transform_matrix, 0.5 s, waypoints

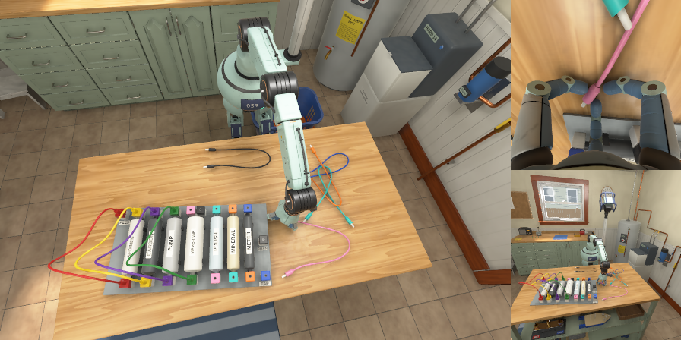R 666 -4 1, -5 -7 -100, 83 -55 -1, 26, tips 0 -21 133, 18 10 132, -18 11 133. Base. Camera 884 -197 937, -42 12 -90, 19 98 4
matrix: 0.548 0.834 -0.055 0.666 0.831 -0.551 -0.071 -0.004 -0.089 -0.007 -0.996 0.001; gripper: 0.026; thumb: 0.000 -0.021 0.133; index: 0.018 0.010 0.132; middle: -0.018 0.011 0.133
base: 0.000 0.000 0.000

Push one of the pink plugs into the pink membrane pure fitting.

matrix: 0.548 0.834 -0.056 0.665 0.831 -0.551 -0.072 -0.005 -0.091 -0.008 -0.996 0.000; gripper: 0.007; thumb: 0.000 -0.012 0.129; index: 0.007 0.004 0.127; middle: -0.007 0.004 0.127
